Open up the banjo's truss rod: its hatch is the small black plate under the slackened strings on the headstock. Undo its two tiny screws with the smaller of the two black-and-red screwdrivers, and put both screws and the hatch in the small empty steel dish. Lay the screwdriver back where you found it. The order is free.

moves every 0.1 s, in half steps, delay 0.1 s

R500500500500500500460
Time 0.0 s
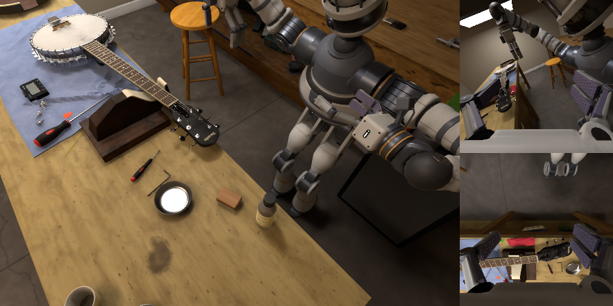C554 R496608431500600500563500422120e505583490 L561605363454507588584535541120e651622326

R488506483498480504460
R467514458493448510460
R454518438490426515500
R450520434489422519500
R451520435491420523460e479520470
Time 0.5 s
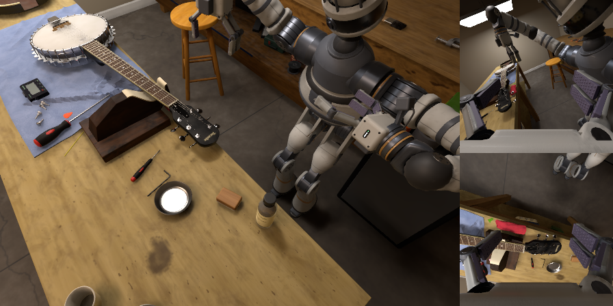C554 R490610424495600496584502446117e503585485 L561605363454507588584535541120e651622326

R450520434492420525460e478522467
R451518432494422526460
R451518435496422527460
R450518434499422530460
R450520434500424533480
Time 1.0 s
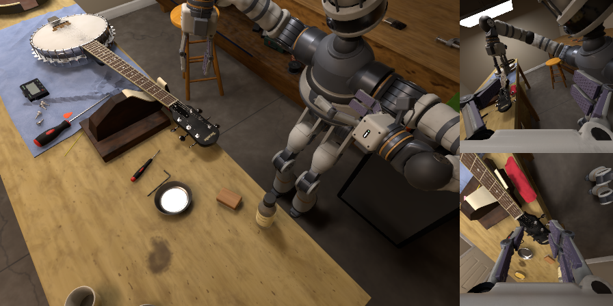C554 R476616405482597482595522522035e498590476 L561605363454507588584535541120e651622326

R451520432503424535500e488522470
R451520435504424537500e486524469
R451522435506426538500e489524472
R453526436510428540500e491522472
R455528436513428542500e492524470
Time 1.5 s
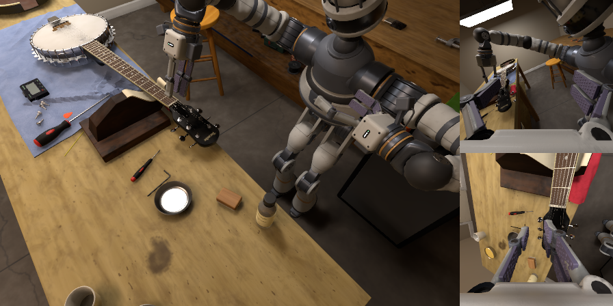C554 R463622388470590470550542576028e496595466 L561605363454507588584535541120e651622326

R459534438515428543500
R461540442520430543500
R462544444524432543500
R464550445528434542500
R467552444530434543500
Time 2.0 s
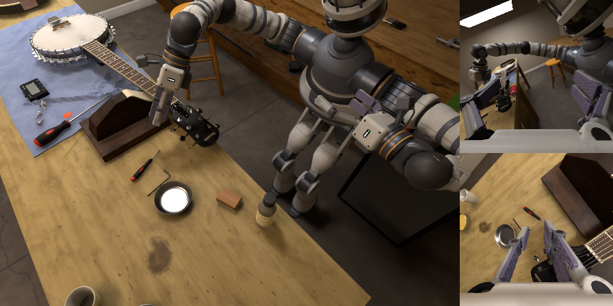C554 R453632372459584464479530593028e494601457 L561605363454507588584535541120e651622326

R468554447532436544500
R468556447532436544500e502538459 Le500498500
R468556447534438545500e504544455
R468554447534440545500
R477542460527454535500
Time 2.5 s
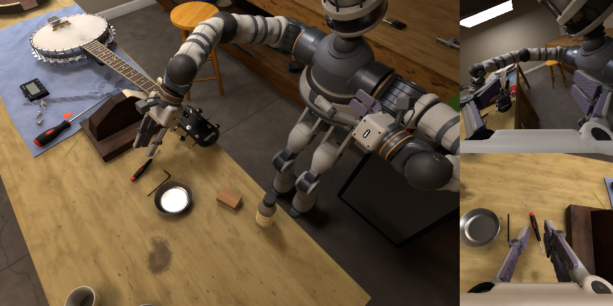C554 R444647358450578462427485567028e496610444 L561605363454507588584535541120e651621326

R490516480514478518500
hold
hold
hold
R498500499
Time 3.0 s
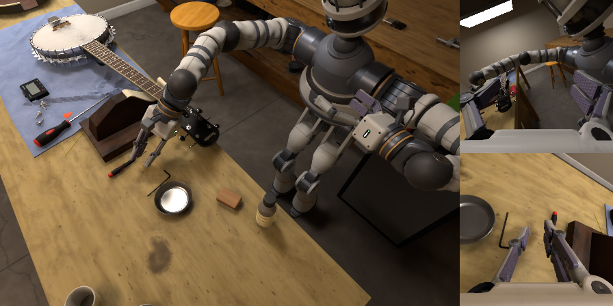C554 R442650354447575462421471553028e498614439 L561605363454507588584535541120e651622326

hold
R500500500500500500495
R488506506499506502500
R470512517499516506500
R458518522499522506500
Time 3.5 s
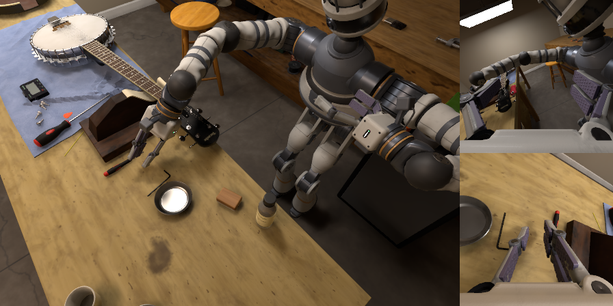C554 R440651355445575463423470556028e497614439 L561605363454507588584535541120e651622326

R456520523499524506500
R457522521501522507500
R462522515501518507500
R468524507500512504500
R476526500
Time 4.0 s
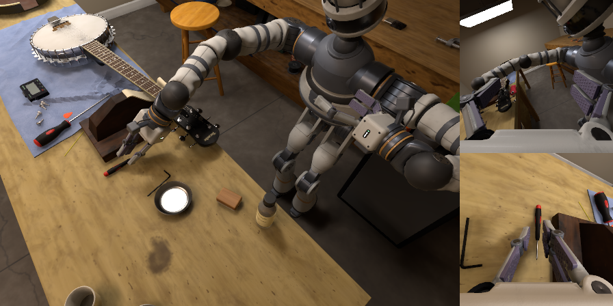C554 R429656360435571474436466569023e499618435 L561605363454507588584535541120e651622326

R483526499
R489524499
R494516499
hold
hold
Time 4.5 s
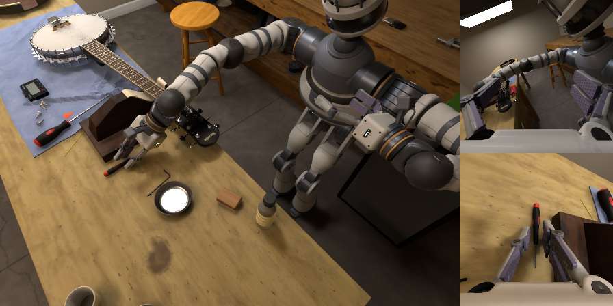C554 R426661360434571475437466570023e501623431 L562605363454507588584535541120e651621326

hold
R496508500502500501477
R496506500
R497504501
hold
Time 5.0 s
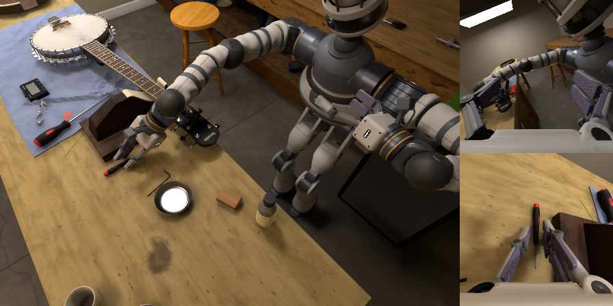C554 R426661360434571475437466570023e501623431 L561605363454507588584535541120e651622326

hold
hold
hold
hold
R498502499
hold
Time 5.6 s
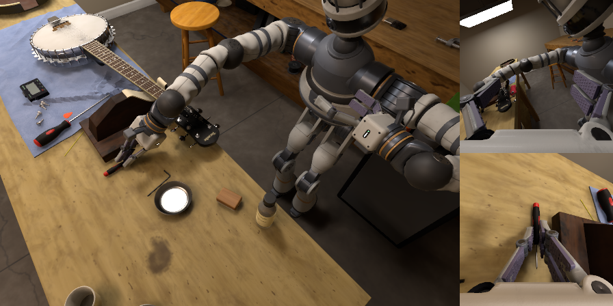C554 R426662360434571475437466570009e501623431 L561605363454507588584535541120e651622326

hold
R513500506503500493500
R525500512506502487500
R531498515509502486500
R530498516510502485500
